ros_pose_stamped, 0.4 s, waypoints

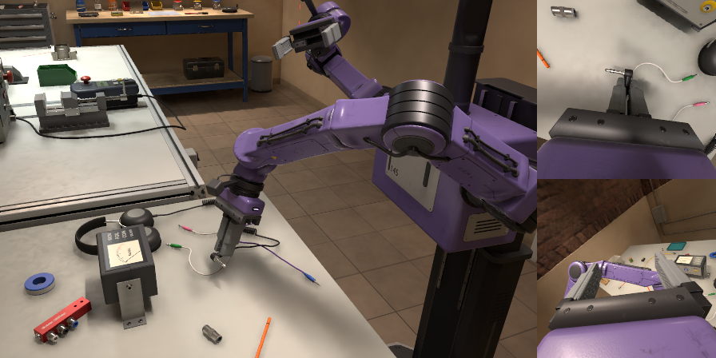R 378 -62 447, 61 79 -7, 73 -60 -32, 94. L 556 29 65, 36 15 -92, 38 -92 0, 10. Base. Camera 692 800 610, -25 -86 -45, -96 27 2
right_pose: {position: {x: 0.3780, y: -0.0618, z: 0.4466}, orientation: {x: -0.702, y: -0.211, z: -0.553, w: 0.397}}
right_gripper: {position: 0.0940}
left_pose: {position: {x: 0.5557, y: 0.0293, z: 0.0648}, orientation: {x: -0.962, y: -0.191, z: -0.193, w: 0.038}}
left_gripper: {position: 0.0104}
base: {forward: 0.0000, left: 0.0000, turn_left: 0.000}

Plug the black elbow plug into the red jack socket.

right_pose: {position: {x: 0.3780, y: -0.0619, z: 0.4466}, orientation: {x: -0.702, y: -0.211, z: -0.553, w: 0.397}}
left_pose: {position: {x: 0.5802, y: 0.0503, z: 0.0710}, orientation: {x: -0.976, y: 0.049, z: -0.211, w: -0.017}}
left_gripper: {position: 0.0004}
